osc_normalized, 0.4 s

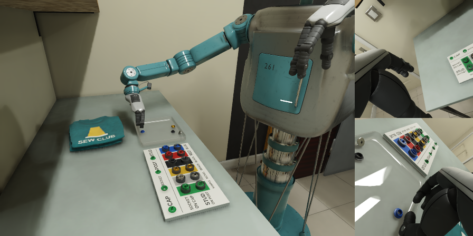R 545 -322 31, 1 4 -100, 27 96 4, 10, tips 17 29 106, 17 65 108, 7 43 74. L 398 222 349, 0 0 -100, -100 0 0, 96, tips 15 12 123, 21 -106 124, 4 -106 125. Base. Camera 866 431 429, -51 -76 -41, -83 56 0

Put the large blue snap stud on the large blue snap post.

[-0.001, -0.002, -0.008, 0.008, 0.001, 0.078, 0.79, 0.000, 0.000, 0.000, 0.000, 0.000, 0.000, 0.000, 0.000, 0.000, 0.000, 0.000, 0.000, 0.000, 0.000, 0.000, -1.00, 0.000, 0.000, 0.000, 0.000, 0.000, 0.000, 0.000, 0.000, 0.000, 0.000, 0.000, 0.000]
